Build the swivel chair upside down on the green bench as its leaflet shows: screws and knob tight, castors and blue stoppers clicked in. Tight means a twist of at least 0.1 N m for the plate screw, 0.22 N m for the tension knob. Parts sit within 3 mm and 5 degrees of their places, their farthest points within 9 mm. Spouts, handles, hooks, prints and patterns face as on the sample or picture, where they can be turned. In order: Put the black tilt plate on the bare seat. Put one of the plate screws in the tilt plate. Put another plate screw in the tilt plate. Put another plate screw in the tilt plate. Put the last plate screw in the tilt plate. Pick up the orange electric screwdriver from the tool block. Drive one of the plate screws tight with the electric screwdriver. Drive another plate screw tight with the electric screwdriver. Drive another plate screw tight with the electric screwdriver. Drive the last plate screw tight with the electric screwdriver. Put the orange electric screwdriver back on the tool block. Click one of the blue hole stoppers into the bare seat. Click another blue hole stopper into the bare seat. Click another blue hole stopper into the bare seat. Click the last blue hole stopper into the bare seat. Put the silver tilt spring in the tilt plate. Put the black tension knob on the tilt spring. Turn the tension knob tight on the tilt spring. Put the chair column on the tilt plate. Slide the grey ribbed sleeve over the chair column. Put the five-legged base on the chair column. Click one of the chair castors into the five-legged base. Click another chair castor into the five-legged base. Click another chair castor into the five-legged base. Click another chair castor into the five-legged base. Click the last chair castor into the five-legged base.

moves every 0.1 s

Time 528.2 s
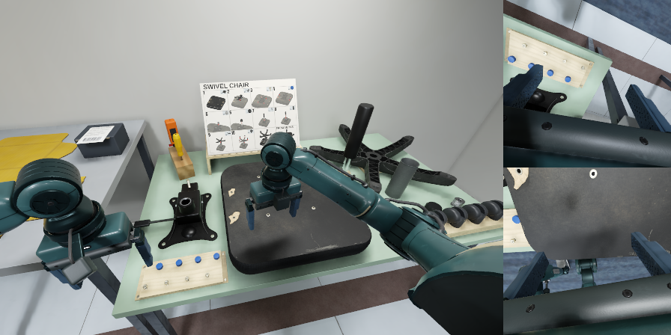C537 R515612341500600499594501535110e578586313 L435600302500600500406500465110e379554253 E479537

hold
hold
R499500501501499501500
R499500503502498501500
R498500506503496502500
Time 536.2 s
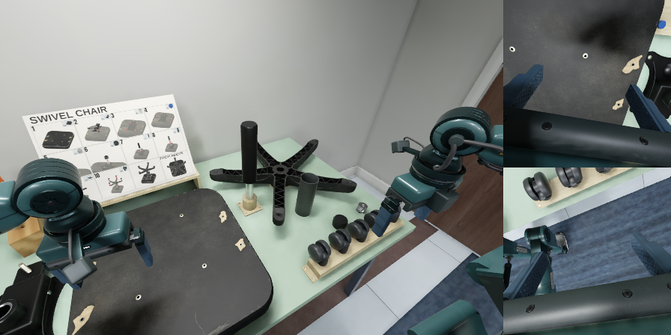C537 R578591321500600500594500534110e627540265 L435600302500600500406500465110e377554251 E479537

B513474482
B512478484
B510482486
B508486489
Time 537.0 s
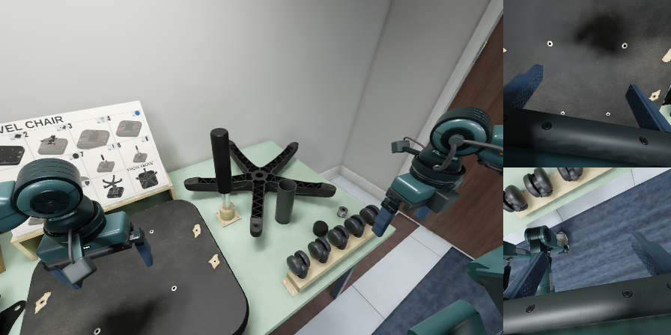C537 R578591321500600500594500534110e629540266 L435600302500600500406500465110e379554254 E479537

hold
hold
hold
E513503
E539509
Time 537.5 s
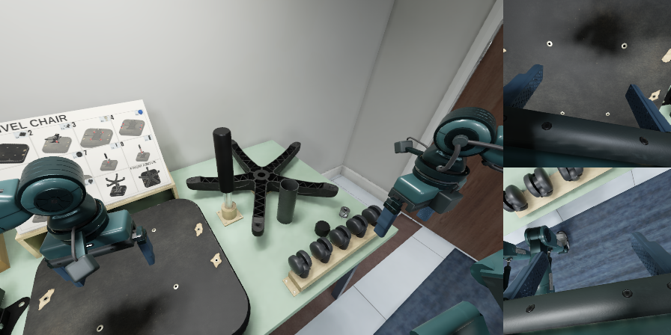C537 R581591319500600500595500532110e630540262 L437600304500600500406500467110e379554257 E481537

E573516
E604523
E625527
E632529
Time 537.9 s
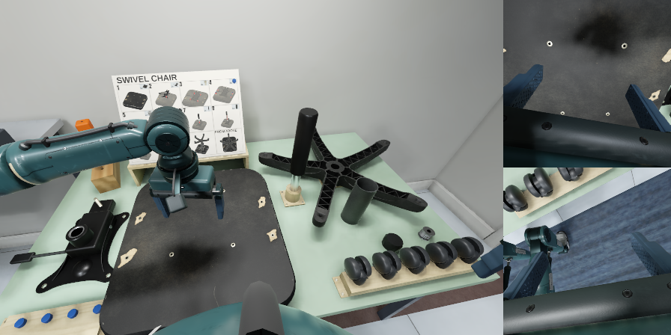C543 R611589278500600500599500488110e632538205 L475598325500600500401500510110e403552306 E506542

E624527
E601522
E567514
hold
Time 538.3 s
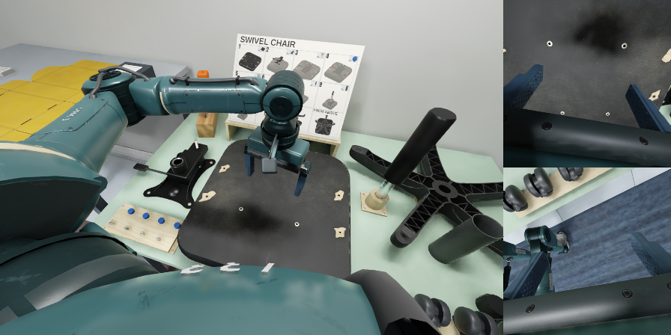C548 R621587230500600500586500449110e610536155 L515596328500600500413500550110e442550340 E530548

hold
hold
hold
hold
hold
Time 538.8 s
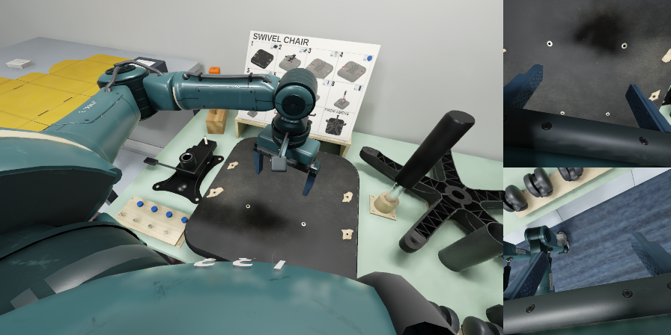C548 R621587226500600500585500447110e608536152 L518596327500600500415500552110e445550342 E532548

L490504508500499500500
R499501500499499501500 L479508516500498500500
L469512524500498500500
L463514530500497500500
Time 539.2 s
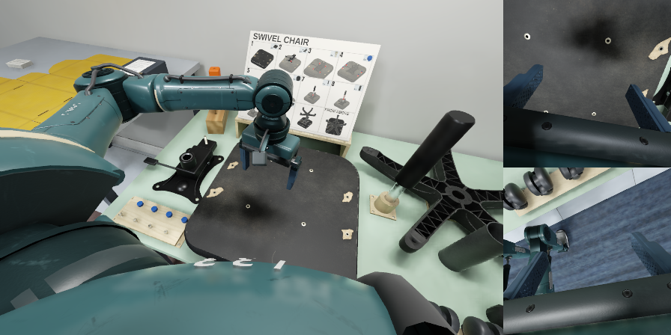C548 R621587226499600499585501447110e608536152 L508600335500600500413500550110e436550340 E532548

L459516533500497500500
L459516533500497500500
L459516532500496500500
L458516533501496500500
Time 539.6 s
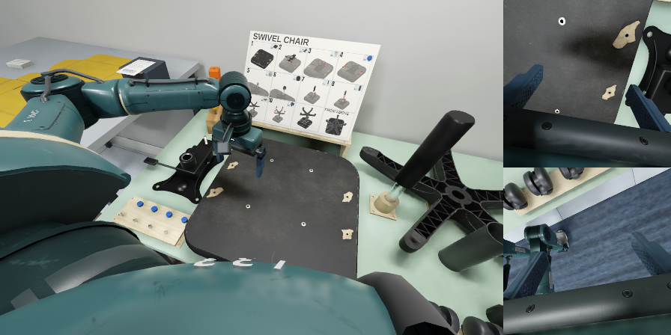C548 R621587226499600499585501447110e608536152 L490607350500600500411500545110e419550334 E532548

L459516533501497500500
L459516532500497501500
L459516532500497501500e483494489
L459516532500496500500e484494489
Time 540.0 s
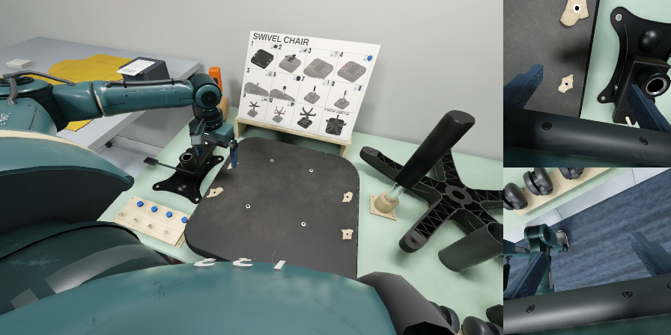C548 R621587226499600499585501447110e608536152 L472614364500600500409500541110e409548328 E532548

L459516533501496500500e488497491
L460516532501497500500e492498494
L460515532500497500500
L463514530500497500500
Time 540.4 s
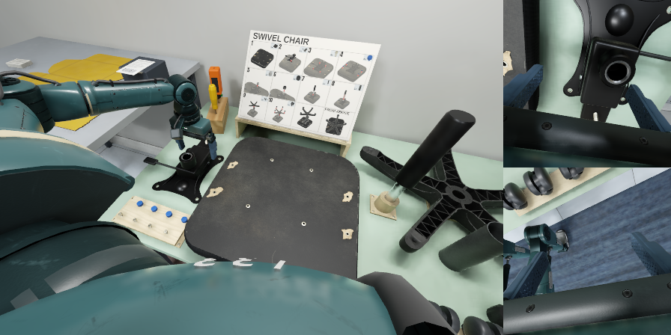C548 R621587226499600499585501448110e608536152 L454621378500600500407500536110e405547325 E532548

L471511522
L482508514501498501500
L492503507
L498501503
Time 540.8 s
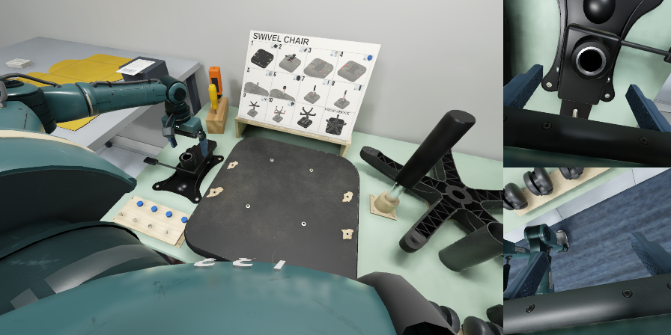C548 R621587226499600499585500447110e608536152 L447624383499600500406499534110e405548325 E532548

hold
hold
L501512500
L501525500500500499492
L500534499
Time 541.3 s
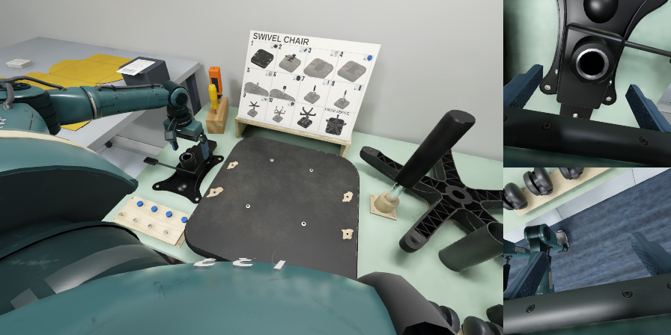C548 R621587226499600499585500448110e608536152 L448629383500600501406500534108e406550326 E532548

L500535500500500500500
L501529500
L500521500
L499511500
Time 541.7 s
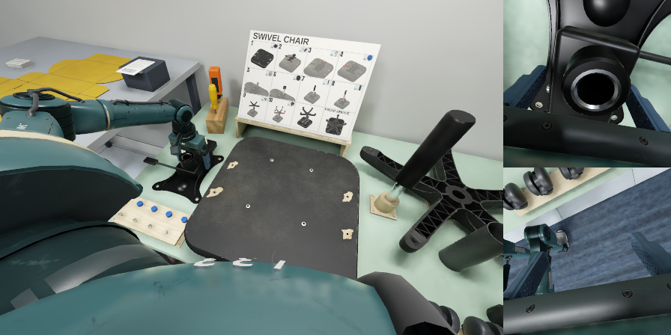C548 R621587226499600499585500448110e608536152 L448641383500600500406500534102e410555327 E532548

hold
hold
L500500500500500500460
L500500500500500500460
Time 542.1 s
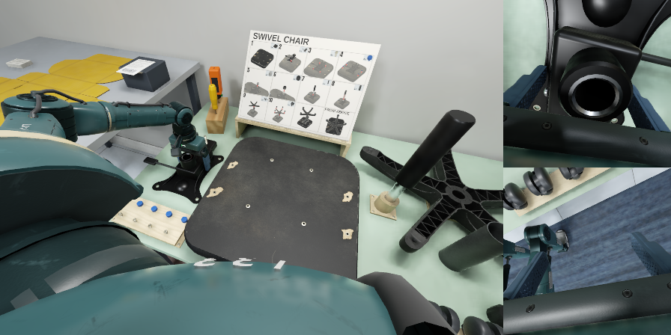C548 R621587226499600499585500448110e608536152 L448642383500600501406500534097e410555327 E532548

L500500500500500500460
L500500500500500500460
L500500500500500500490
L500500500500500500490
L500500500500500500490
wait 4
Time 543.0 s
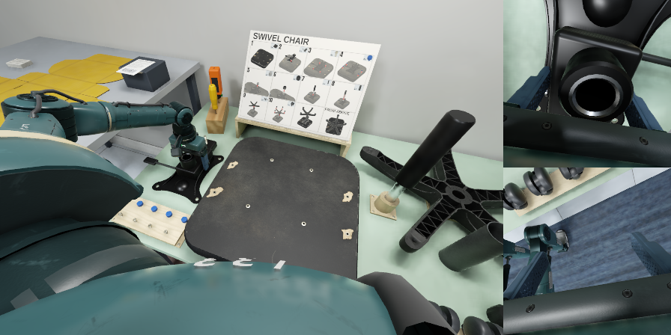C548 R621587226499600499585500448110e608536152 L448642383500600501406500534088e410555327 E532548

L500486500
L500471500
L501451503
L502436502
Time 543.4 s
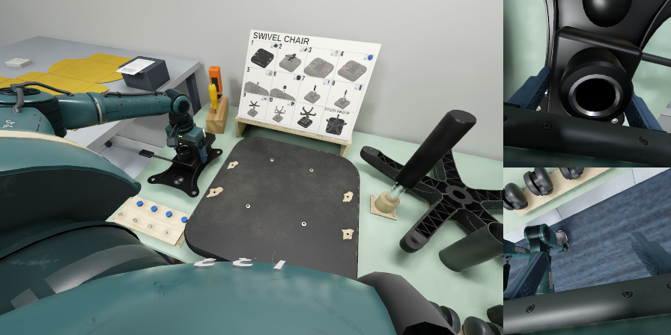C548 R621587226499600499585500447110e609536152 L448630383499600499406500534088e407551326 E532548

L507436499
L516443495
L532462488e504491505
L545479484e512497510
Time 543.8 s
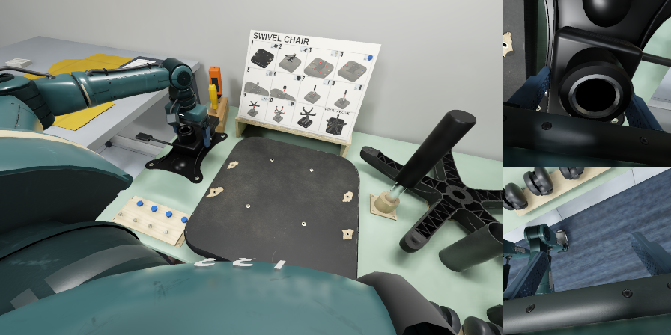C548 R621587226499600499585500447110e609536152 L457611379499600500406500534088e405546325 E532548

L553492480e519504514
L553496479e522507515
L553497479e524507515
L553496479e528507516
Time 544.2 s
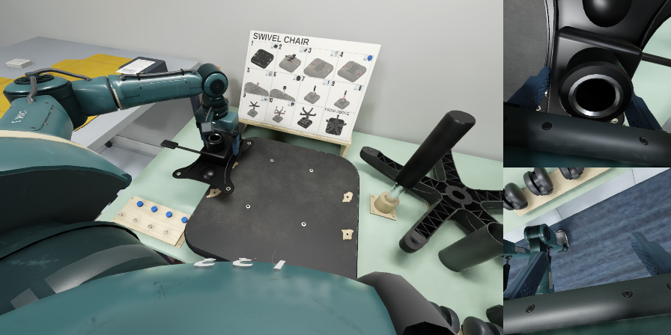C548 R621587226499600499585500448110e609536152 L480612370499600500406499534088e414549331 E532548

L553497479e532507516
L552498479e534507515
L552497480e535507513
L552497479e539507512
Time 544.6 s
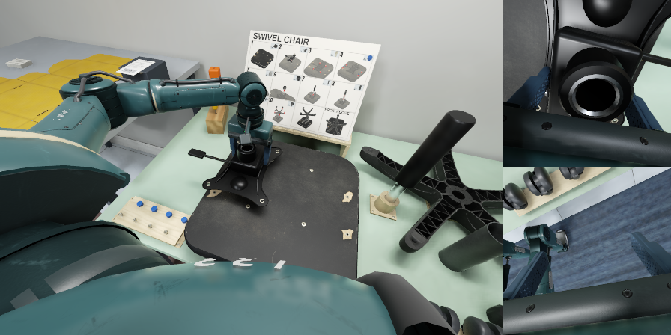C548 R621587226499600499585500448110e608536152 L502613361500600500406500534088e429553338 E532548

L553496479e541506510
L551498480e543505508
L544502482e540505505
L535506485e533506502
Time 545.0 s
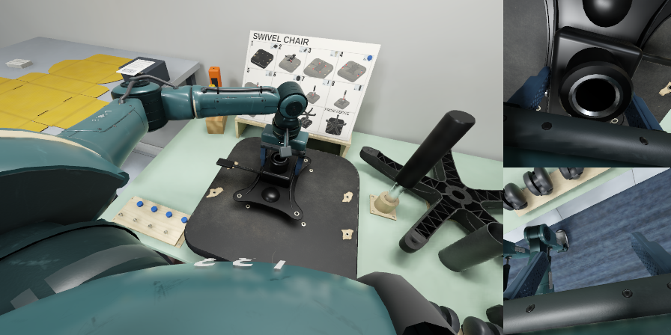C548 R621587226499600499585500448110e608536152 L523615353499600500406499534088e448556341 E532548

L521510491e518508499
L509511496e508505499
L501506500
L500498501
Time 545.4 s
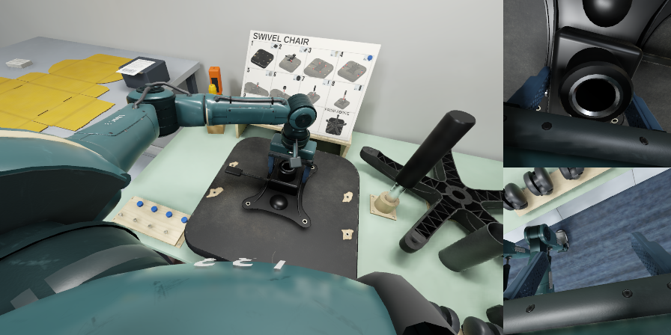C548 R621587226499600499585500448110e608536152 L527620351500600500406500534088e453559340 E532548

hold
hold
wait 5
L499499500502500500500
L499504499
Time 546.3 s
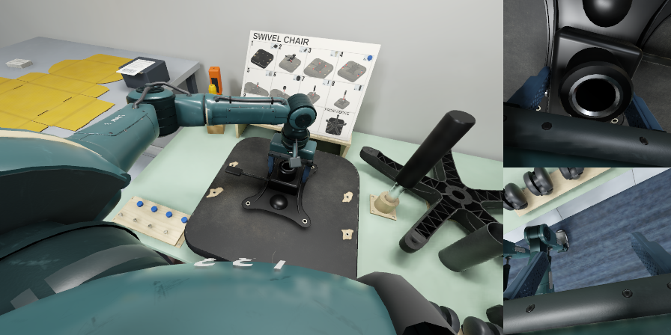C548 R621587226499600499585500447110e608536152 L527620352500600501406500534088e453559341 E532548

L499504499
L500501499
L501497500
hold
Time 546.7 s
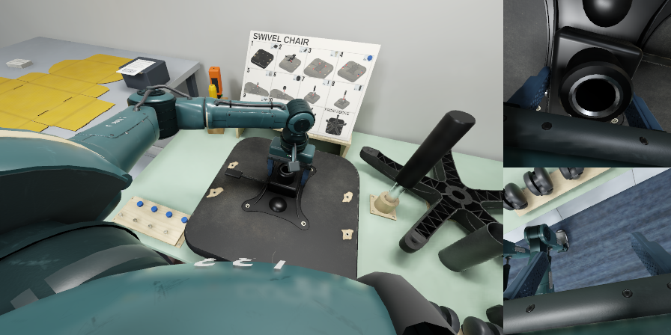C548 R621587226499600499585500448110e608536152 L527623351500600501406500534088e453560340 E532548

hold
L501495500
hold
L501496500
L500497500
L500498500
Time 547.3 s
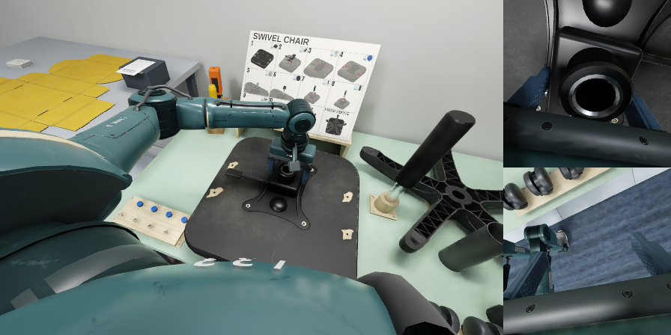C548 R621587226499600499585500448110e608536152 L527623351500600501406500534088e453560340 E532548

hold
hold
L500496500
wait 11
L500499500500500500512
hold
L499500499
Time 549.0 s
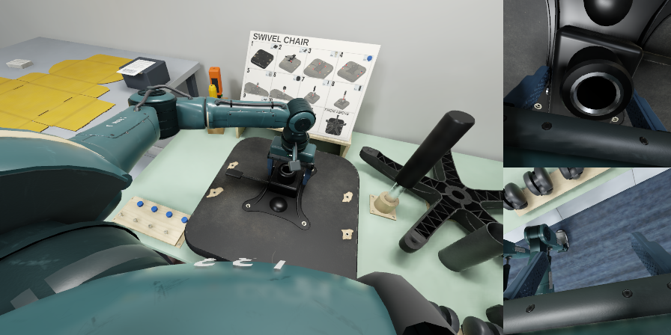C548 R621587226499600499585500448110e608536152 L527622352500600501406500534099e454560341 E532548

hold
L499501499
L499490500
L500476501
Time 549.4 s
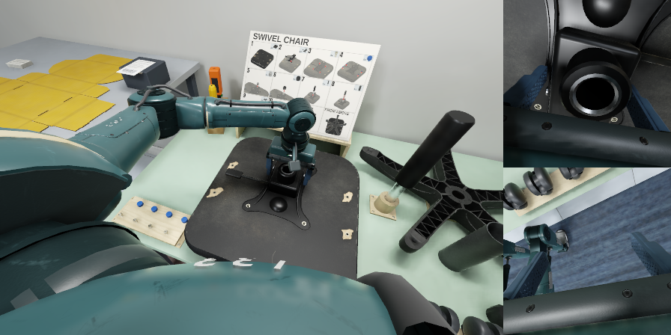C548 R621587226499600499585500448110e608536152 L527621351500600501406500534100e453559341 E532548

L499461500
L498452499
L487461497500506500500
L475477495500514500500
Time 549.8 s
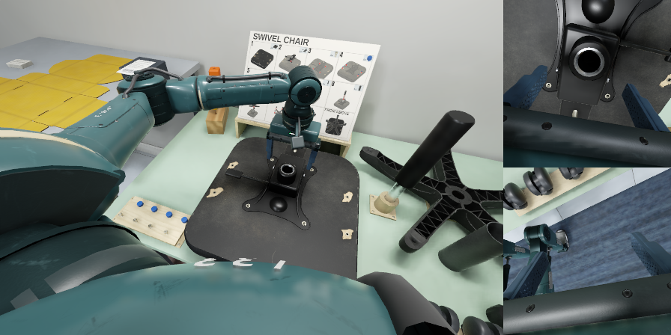C548 R621587226499600499585501447110e608536152 L525603351500600501407500538100e450552342 E532548

L466491494500518500500
L464499493500519501500
L464502493499519501500e464495493
L464503493499519501460e463495491
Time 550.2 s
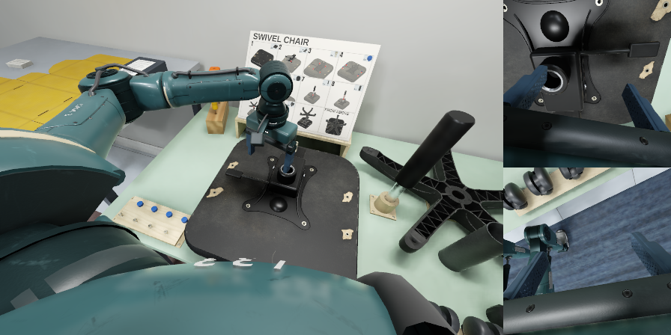C548 R621587226499600499585501448110e608536152 L510601348500600501421500562100e435550340 E532548

L463504491500519500460e465494489
L462507489499519500460
L462508487499519500460
L462510486500519501460
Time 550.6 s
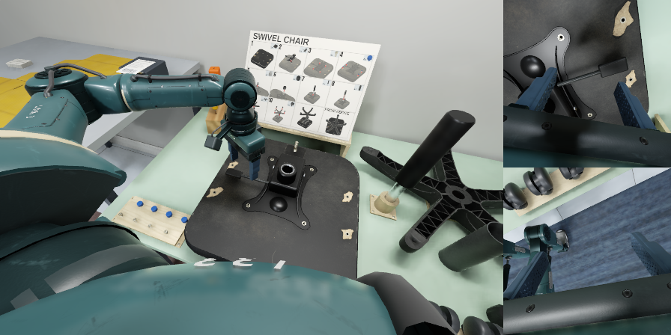C548 R621587226499600499585501447110e608536152 L493604344501600500442500582072e419548334 E532548

L461512484500519501460
L460514483500519500460
L460514483500519500468
L461514483500519501500
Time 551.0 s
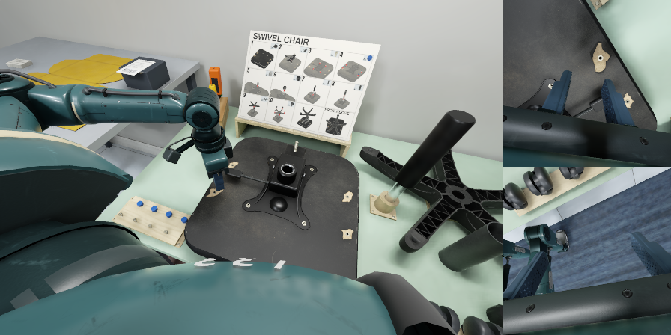C548 R621587226499600499585501447110e609536152 L476610336500600501468499595036e403545323 E532548

L461514483500519501500
L461514483499519500500
L461514483499519500500
L461514482500520500500
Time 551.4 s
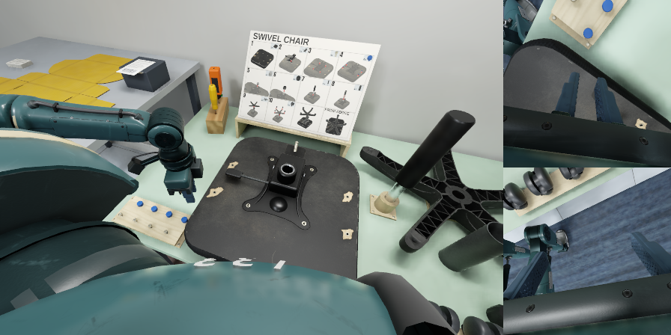C548 R621587226499600499585501447110e609536152 L459616329500600500496500600022e390539309 E532548

L462518482500520500500
L463523482500519500500
L469532482500517500500
L477537483500515501500
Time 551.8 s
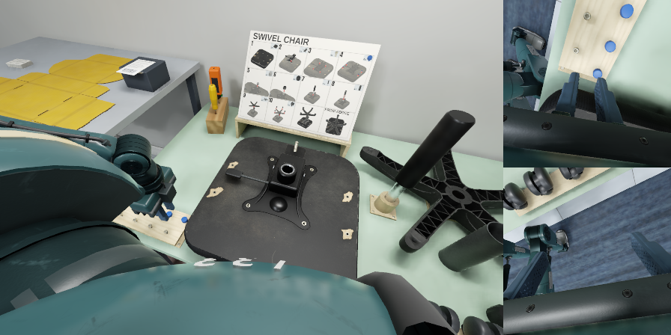C548 R621587226499600499585501448110e608536152 L444626321500600501525499597022e384531298 E532548

L485535488500510501500
L492528493500505500500
L497521497
L500516499
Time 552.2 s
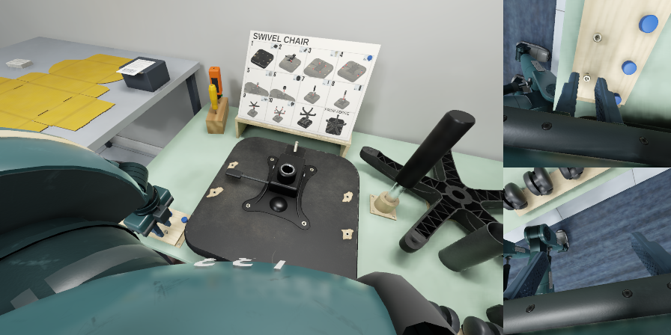C548 R621587226499600499585500448110e608536152 L439639318500600501534500594022e386534302 E532548

L501510500500500500500
hold
hold
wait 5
L501500501
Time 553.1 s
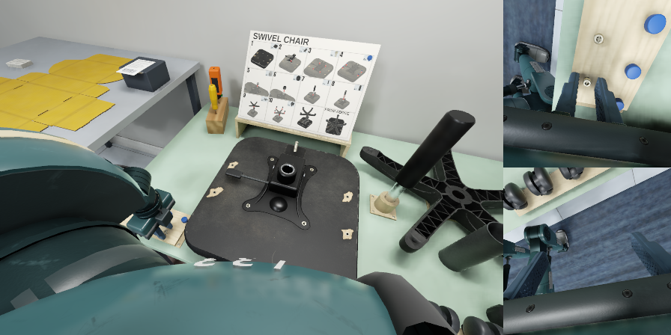C548 R621587226499600499585500448110e608536152 L439642318500600501535500594022e387536304 E532548

L501500501500500500478
hold
hold
hold
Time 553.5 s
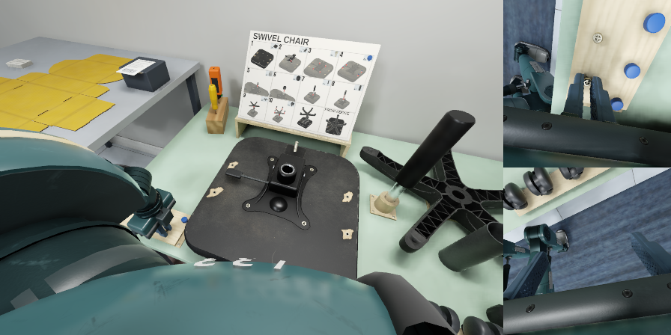C548 R621587226499600499585500448110e608536152 L440642318500600501534500594010e387536304 E532548

L500498499
L500488499
L501476501
L509463505e493491484
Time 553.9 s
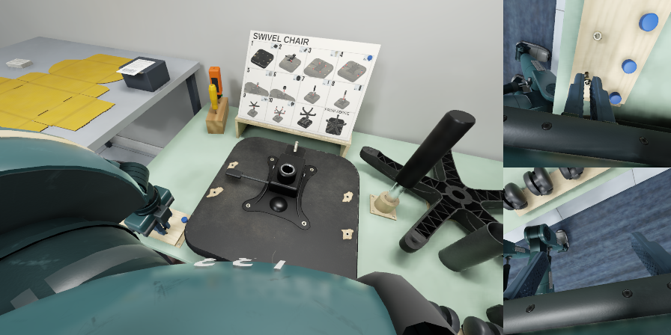C548 R621587226499600499585500448110e608536152 L440636318500600501534499594009e385533301 E532548

L519456508
L528456508
L534460506
L543471504
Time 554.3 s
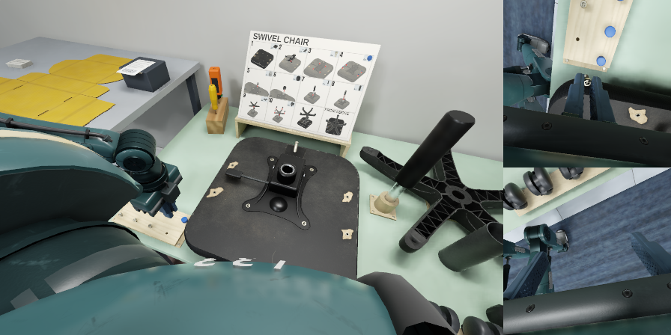C548 R621587226499600499585500448110e608536152 L451618321500600501534499594009e385534300 E532548

L550482501
L554491499
L555497497
L555500496e550527546
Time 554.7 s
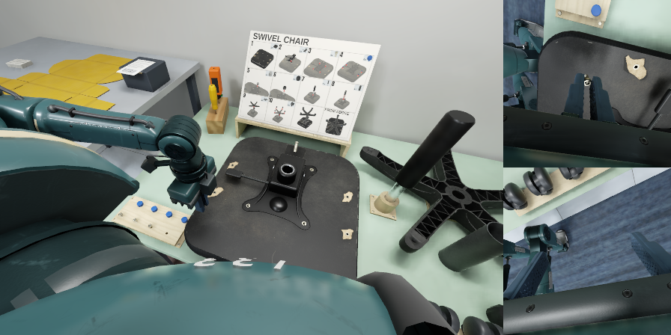C548 R621587226499600499585500448110e608536152 L473613321500600501534500594009e399546320 E532548

L555500496e556522541
L554500496
L555500496
L555500496
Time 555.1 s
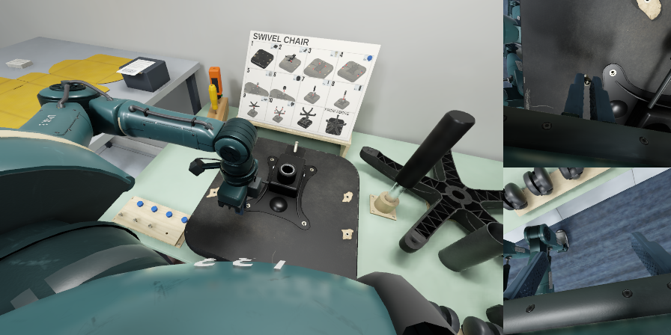C548 R621587226499600499585500448110e608536152 L497613319499600500534500594009e424555335 E532548

L555499496
L554499496
L554500496
L552502497
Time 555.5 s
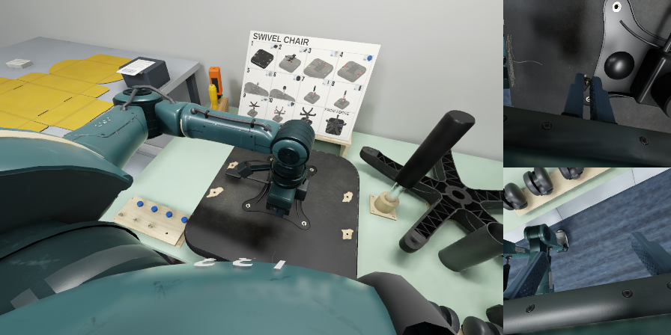C548 R621587226499600499585500448110e608536152 L521613317499600500534500594009e450560340 E532548

L547505497
L530510498
L513514499
L503510500
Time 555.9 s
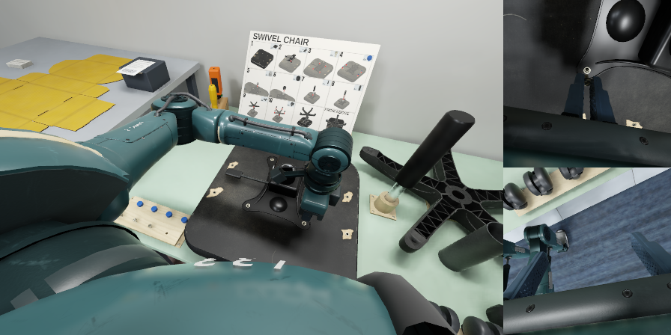C548 R621587226499600499585500448110e608536152 L534617316500600500534500594009e463563339 E532548

L501504500
hold
hold
L499506500
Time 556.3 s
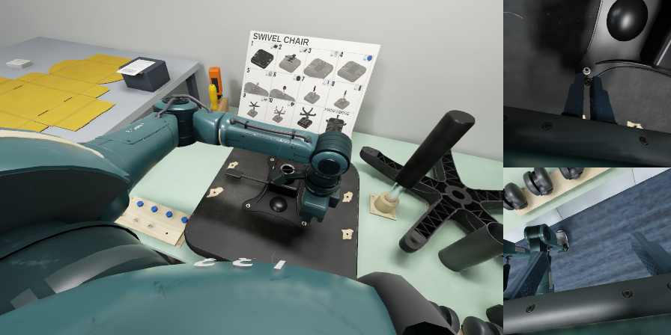C548 R621587226499600499585500448110e608536152 L535618316500600500534500594009e464563339 E532548

L499512500
L500512501
L500509501
L500507500
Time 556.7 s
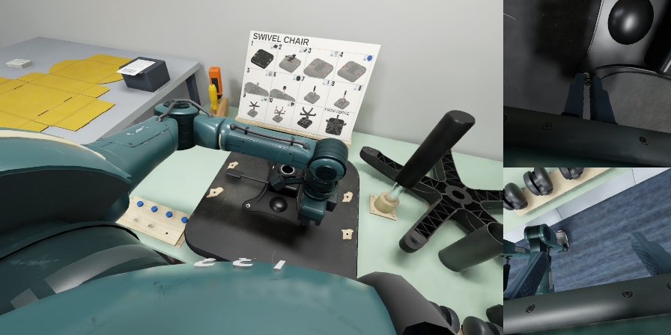C548 R621587226499600499585500448110e608536152 L535622316500600500534500594009e463565338 E532548

L500506500
L500504500
hold
hold
L500497500e501495502
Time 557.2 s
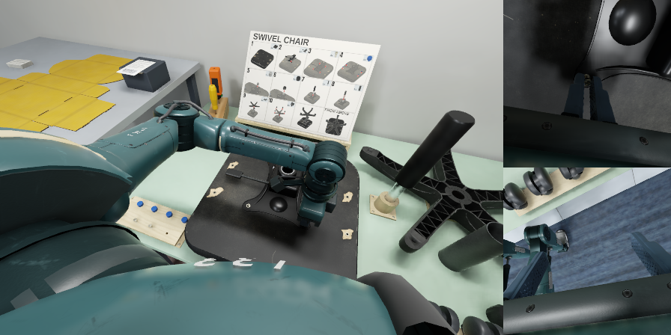C548 R621587226499600499585500447110e609536153 L535623316500600500534500594009e463566338 E532548

L500491500
L500486500
L500486500
L500492500
